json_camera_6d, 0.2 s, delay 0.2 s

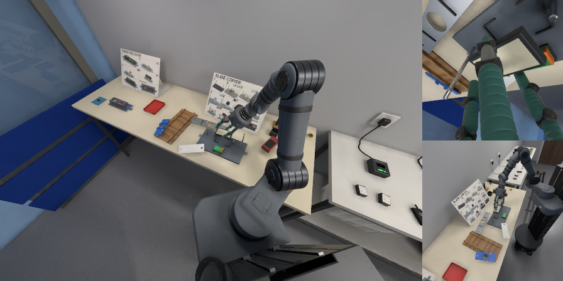R 69 -58 844, -48 34 81, 78 58 22, 65. Base. Head -13 54. Camera 759, 0 -59 -80
{"arm": {"position": [0.069, -0.058, 0.844], "rotation": [0.400, -0.737, 0.545, 0.782, 0.584, 0.216], "gripper": 0.065}, "base": [0.000, 0.000, 0.000], "head": [-0.233, 0.935]}

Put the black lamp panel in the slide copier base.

{"arm": {"position": [0.068, -0.027, 0.888], "rotation": [0.437, -0.719, 0.541, 0.760, 0.616, 0.206], "gripper": 0.056}, "base": [0.000, 0.000, 0.000], "head": [-0.233, 0.935]}
